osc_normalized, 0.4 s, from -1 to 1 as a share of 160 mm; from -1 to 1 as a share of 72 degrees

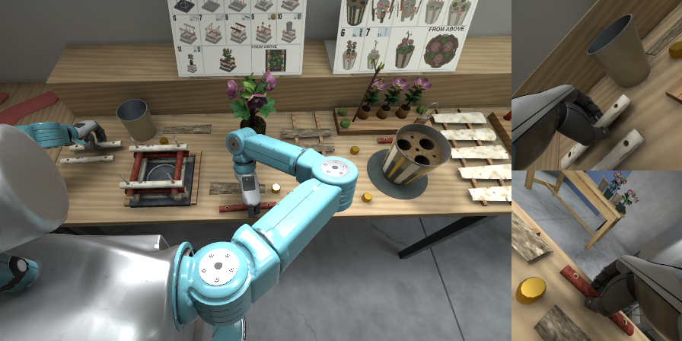R 333 -288 15, -4 -1 -100, -99 -10 4, 16, tips 15 32 124, 21 63 125, 4 63 125. L 572 245 36, 4 0 -100, -100 1 -4, 16, tips 16 -31 125, 21 -62 125, 4 -61 126. Base. Camera 2 -293 787, 51 -1 -86, -2 -100 -1

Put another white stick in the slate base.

[0.000, 0.000, 0.000, 0.000, 0.000, 0.000, 0.97, 0.000, 0.000, 0.000, 0.000, 0.000, 0.000, 0.000, 0.000, 0.000, -0.166, -0.191, 0.594, -0.002, 0.004, -0.224, 0.98, 0.000, 0.000, 0.000, 0.000, 0.000, 0.000, 0.000, 0.000, 0.000, 0.000, 0.000, 0.000]
